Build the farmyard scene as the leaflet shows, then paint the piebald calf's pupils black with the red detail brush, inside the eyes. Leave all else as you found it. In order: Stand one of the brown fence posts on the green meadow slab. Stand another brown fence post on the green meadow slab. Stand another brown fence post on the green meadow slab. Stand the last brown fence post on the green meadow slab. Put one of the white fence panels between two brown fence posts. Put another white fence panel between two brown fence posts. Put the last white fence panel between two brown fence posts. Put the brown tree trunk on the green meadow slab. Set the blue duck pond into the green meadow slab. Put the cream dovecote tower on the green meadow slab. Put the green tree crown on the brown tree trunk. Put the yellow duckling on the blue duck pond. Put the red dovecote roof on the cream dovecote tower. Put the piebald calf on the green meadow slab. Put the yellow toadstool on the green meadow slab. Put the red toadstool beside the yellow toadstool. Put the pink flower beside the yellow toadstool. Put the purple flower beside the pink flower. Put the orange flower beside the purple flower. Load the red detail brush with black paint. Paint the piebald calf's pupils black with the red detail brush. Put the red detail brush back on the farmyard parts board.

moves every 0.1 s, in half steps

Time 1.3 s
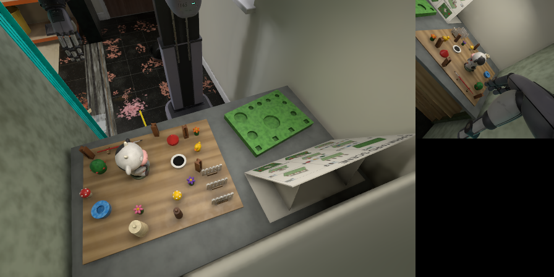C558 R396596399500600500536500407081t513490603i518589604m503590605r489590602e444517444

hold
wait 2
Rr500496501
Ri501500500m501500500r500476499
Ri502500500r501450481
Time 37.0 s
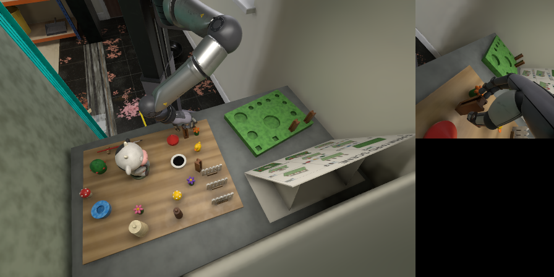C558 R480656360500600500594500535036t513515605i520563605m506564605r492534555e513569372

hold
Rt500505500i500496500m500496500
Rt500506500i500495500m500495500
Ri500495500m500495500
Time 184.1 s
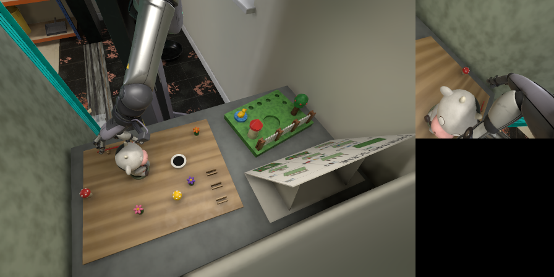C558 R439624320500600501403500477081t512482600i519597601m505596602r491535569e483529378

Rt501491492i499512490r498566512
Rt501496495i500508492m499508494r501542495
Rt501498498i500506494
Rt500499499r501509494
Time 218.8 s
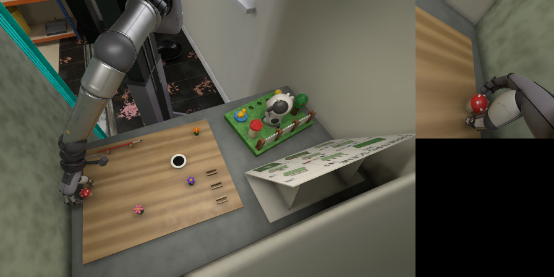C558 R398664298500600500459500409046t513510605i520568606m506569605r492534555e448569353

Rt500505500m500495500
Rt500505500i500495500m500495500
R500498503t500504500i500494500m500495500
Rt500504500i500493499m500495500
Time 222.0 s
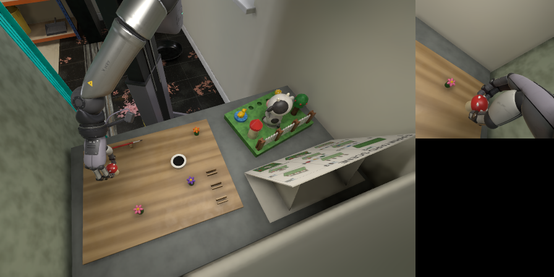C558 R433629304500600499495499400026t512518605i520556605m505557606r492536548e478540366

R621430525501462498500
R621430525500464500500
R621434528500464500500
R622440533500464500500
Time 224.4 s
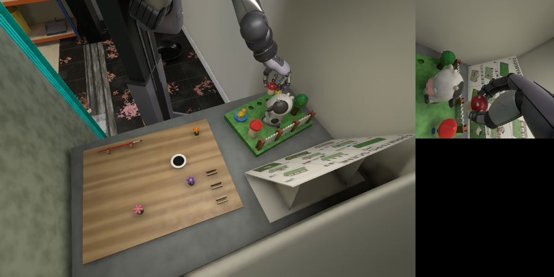C558 R559609371501600498596498473026t512518605i520556605m505557606r492536548e499521424

R604512592500462500500e521518495
R599528591500462500500
R590550587498462499500
R582570581498462499500
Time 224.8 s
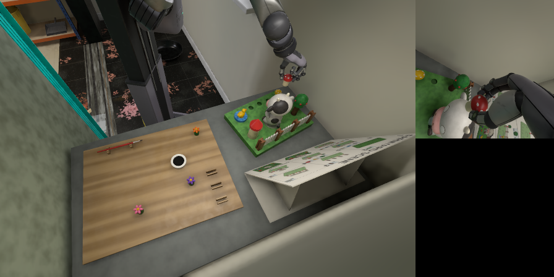C558 R576615387501600497600499496026t512518605i520556605m505557606r492536548e505526424

R571590572498462499500
R561602565500462500500
R555610561500464500500
R552612558500464500500
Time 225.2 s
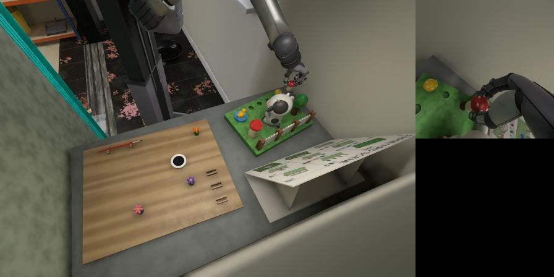C558 R588633398501600497598499518026t512518605i520556605m505557606r492536548e515539421

R547616557498466499500t502513497i500494499m500493497r500501499
R543618552498470499500
R532598541500476497500
R518558523
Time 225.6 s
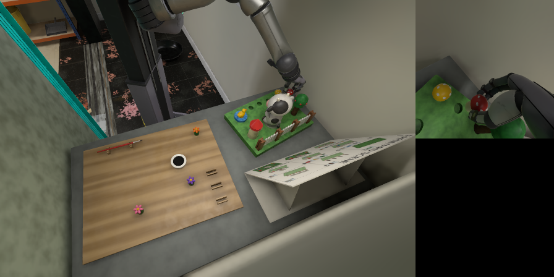C558 R595652406502600497594499535026t513518604i521556605m505557605r492536547e522557418

R504522508
hold
R497500500500500500500
hold
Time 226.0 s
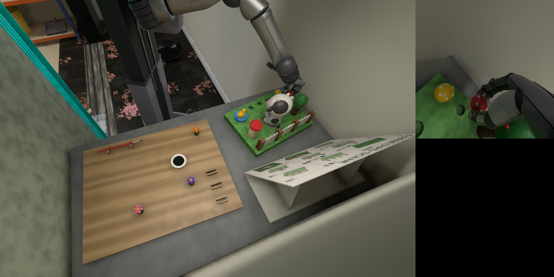C558 R596653407502600497593499536026t513518604i521556605m505557605r492536547e523560418

hold
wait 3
R496496502
hold
hold
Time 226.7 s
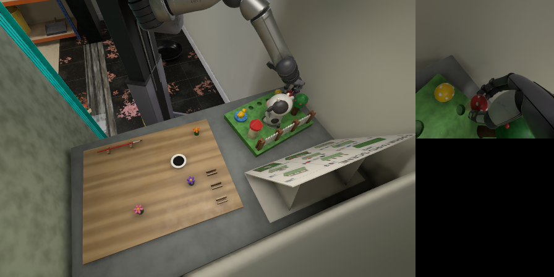C558 R595653407502600497593499536026t513518604i521556605m505557605r492536547e523560418

R497498500
hold
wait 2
R499516502501500506500
R500530500503500510500
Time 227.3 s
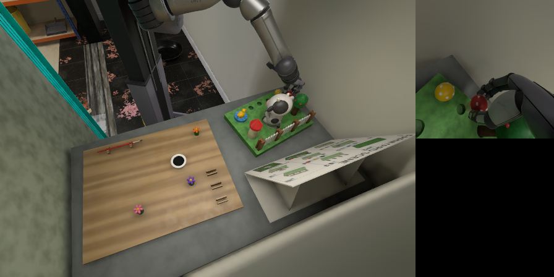C558 R595653406502600497593499536026t513518604i521556605m505557605r492536547e523561418

R500536500503500510500
R499530502
R499524502502500501500
R498518503
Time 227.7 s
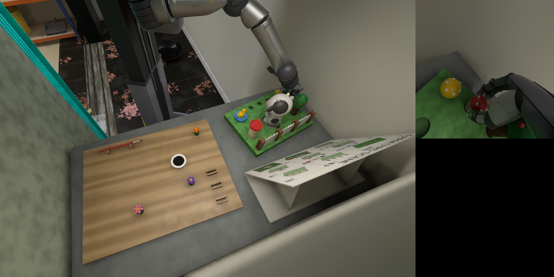C558 R595660406497600499593503536026t513518604i521556605m505557605r492536547e524567417

R498518503
R499516502
R497512500
hold
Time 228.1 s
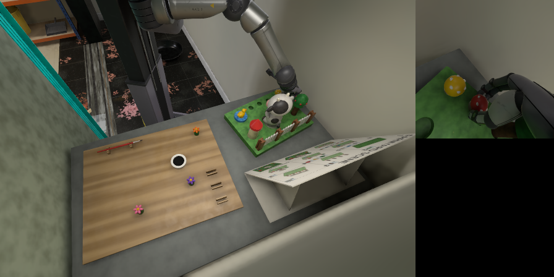C558 R595663406497600500593503536026t513518604i521556605m505557605r492536547e524570417

hold
Rt500510498i499495499m500496498
Rt500503500i500498500m500498500
Rt500499500i500501500m500501500
Rt500498500i500502500m500502500
Rt500497500i500503500m500503500
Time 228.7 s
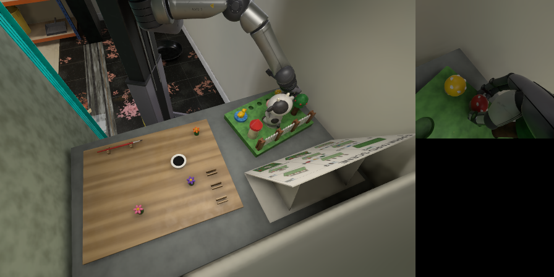C558 R595663406497600500593503536029t512516605i521558606m505558605r492536547e524570417

Rt500496500i500504500m500504500
Rt500494500i500510500m500509500r500499504
Rr500497505
Ri499505500r500498506
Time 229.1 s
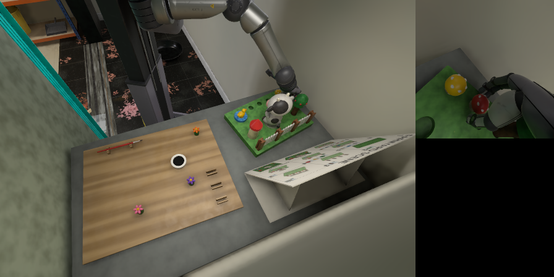C558 R595663406497600500593503536043t512511605i521567606m505567605r492535550e524570417

Rt501499500r500499505
hold
Rr500500502
hold
hold
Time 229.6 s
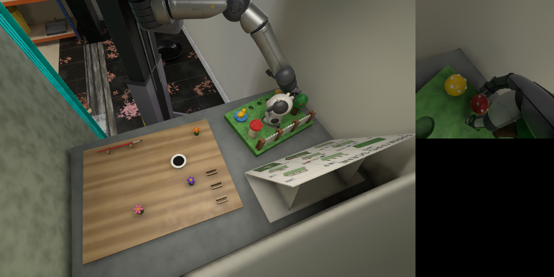C558 R595663406497600500593503536046t513510605i520568606m505568605r492534555e524570417

R492454497500502500500i500501500e494456501
R483410492500506500500e486412509
R462382481498516499500e474376508
R442382474498522499500
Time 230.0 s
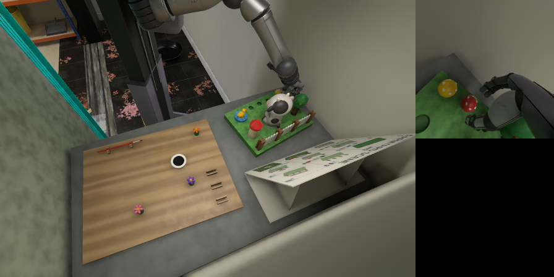C558 R593652404498600499595502532046t513510605i520569606m505568605r492534555e522558417

R428388466500528500500
R423394460500528500500
R416404455499530502500
R408414449499532502500
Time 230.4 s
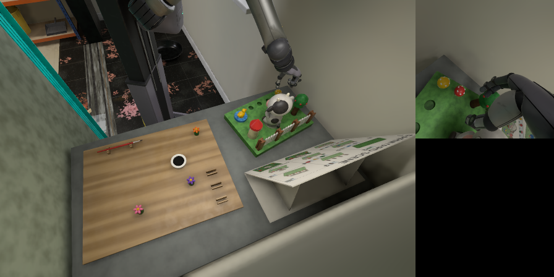C558 R580633398499600499599502516046t513510605i520569606m505568605r492534555e513537419

R398434442499532502500
R390452436500532500500
R385472430500530500500
R385488427500528500500
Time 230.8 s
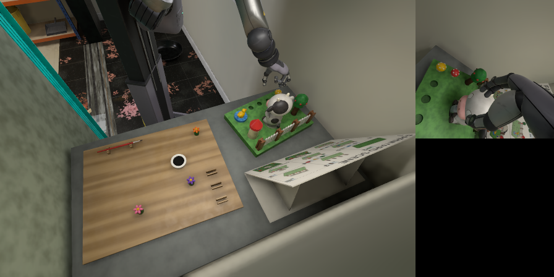C558 R562623387499600499600501497046t513510605i520569606m505568605r492534555e502524418

R385496427502528501500
R384500429500528500500
R385500430499528502500
R385500430499528502500
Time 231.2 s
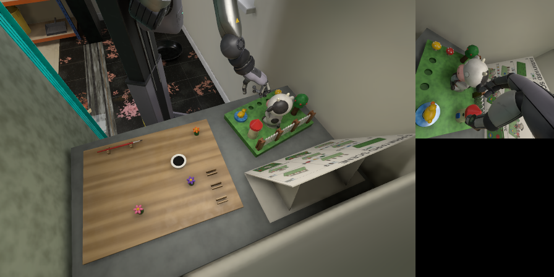C558 R542623374499600500598501480046t513510605i520569606m505568605r492534555e496519413

R386498428499528502500e477490471
R386498428500528500500e478492466
R386498425500528500500
R387500424499528502500
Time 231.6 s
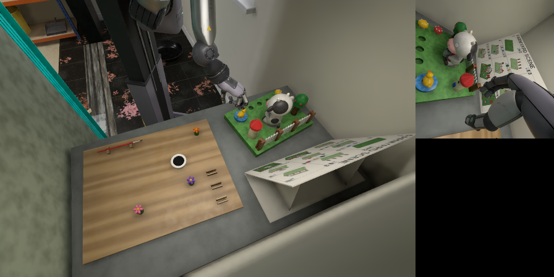C558 R522623361499600500593501464046t513510605i520569606m505568605r492534555e492518407

R390500421499528502500
R394498419499528502500
R396498415500528500500
R400500413500528500500
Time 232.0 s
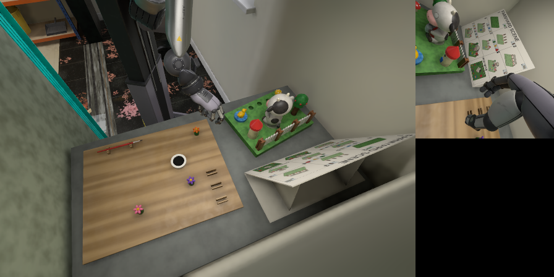C558 R503623346499600500586501449046t513510605i520569606m505568605r492534555e486518397

R400506411499530502500
R402512410497530500500
R406520408497530500500
R409530408499528502500
